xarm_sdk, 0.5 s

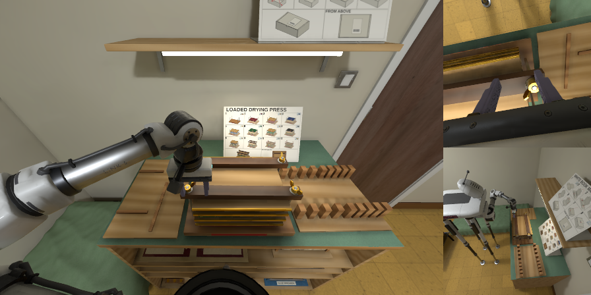R 538 82 212, 0 0 -100, -4 100 0, 59. Base. Head 0 39. Camera 255 0 613, 78 0 -63, 0 -100 0
arm.set_servo_cartesian([538.3, 81.8, 212.4, 179.8, 0.2, -178.0])
arm.set_gripper_position(459)
base.move(0.0, 0.0, 0.0)
head.move(0.0, 39.0)

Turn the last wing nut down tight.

arm.set_servo_cartesian([589.0, 66.1, 211.8, 179.6, -0.3, -170.1])
arm.set_gripper_position(464)
base.move(0.1, 0.1, 0.0)
